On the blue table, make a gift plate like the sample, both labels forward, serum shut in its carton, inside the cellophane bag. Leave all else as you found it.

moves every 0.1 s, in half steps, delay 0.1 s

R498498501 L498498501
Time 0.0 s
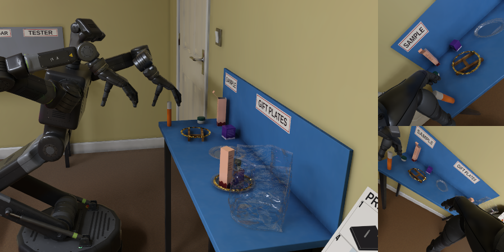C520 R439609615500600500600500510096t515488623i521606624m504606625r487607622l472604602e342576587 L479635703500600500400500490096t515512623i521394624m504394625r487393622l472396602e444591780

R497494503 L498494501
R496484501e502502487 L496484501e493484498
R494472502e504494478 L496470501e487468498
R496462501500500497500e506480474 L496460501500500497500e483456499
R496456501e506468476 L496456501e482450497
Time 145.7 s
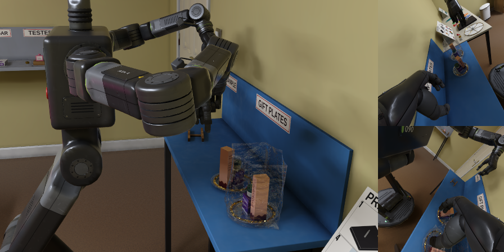C520 R513591509502600492480508598070t514505625i523589626m506589625r490541566l479539559e491551419 L525578632500600500447500585041t515481624i524425626m506425625r490459566l478461559e444554673

hold
hold
hold
hold
hold
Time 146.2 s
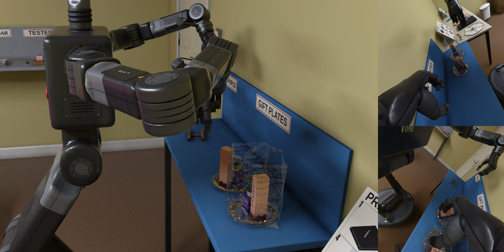C520 R513591509502600492480508598070t514505625i523589626m506589625r490541566l479539559e491551419 L525578632500600500447500585041t515481624i524425626m506425625r490459566l478461559e444554673

done
